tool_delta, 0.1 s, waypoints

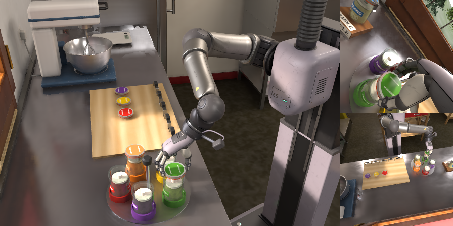R 11 669 747, 0 100 0, -98 0 -20, 52, tips 12 6 105, 20 70 105, 5 71 105, -8 36 47. Base. Camera 1658, 0 55 84, 100 0 0

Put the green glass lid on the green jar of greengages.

R500500503500500499486t503531494i498484498m500484496r500499501 B499500500
